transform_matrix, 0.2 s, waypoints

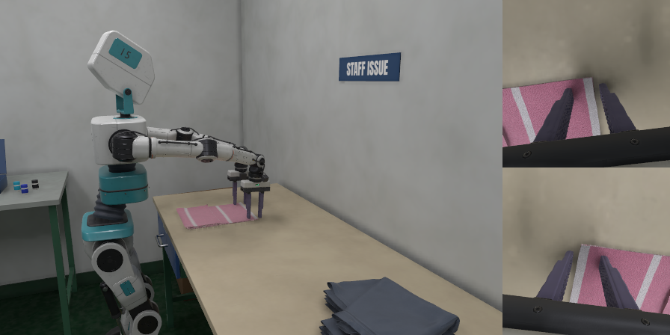R 602 -95 818, -6 0 -100, -100 0 6, 44. L 607 131 817, -5 0 -100, 100 0 -5, 44. Base. Camera -21 -1814 1441, 33 92 -21, 94 -34 -2
right matrix: 0.001 -0.998 -0.055 0.602 -1.000 -0.001 -0.001 -0.095 0.001 0.055 -0.998 0.818; gripper: 0.044
left matrix: 0.000 0.999 -0.054 0.607 1.000 0.000 -0.004 0.131 -0.004 -0.054 -0.999 0.817; gripper: 0.044
base: 0.000 0.000 0.000

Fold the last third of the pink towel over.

right matrix: 0.001 -0.999 -0.053 0.603 -1.000 -0.001 -0.002 -0.095 0.002 0.053 -0.999 0.812
left matrix: 0.000 0.999 -0.052 0.608 1.000 -0.001 -0.003 0.132 -0.003 -0.052 -0.999 0.811
